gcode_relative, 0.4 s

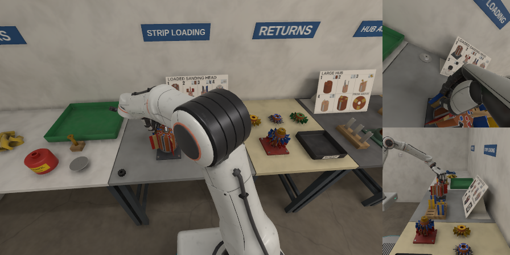R 655 293 160, 5 0 -100, 92 -38 4, 6, tips 21 52 176, 34 79 178, 9 79 178, -14 61 79, -31 60 72. Base. Camera 23 151 756, 72 -6 -69, -9 -100 0

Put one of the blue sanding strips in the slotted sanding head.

G91 G1 X0.0 Y0.2 Z7.1 A0.0 B0.0 C0.0 S12.9
M100 (thumb) 0.3 -4.6 0.3
M100 (index) 0.1 3.9 -0.6
M100 (middle) 0.1 3.8 -0.5
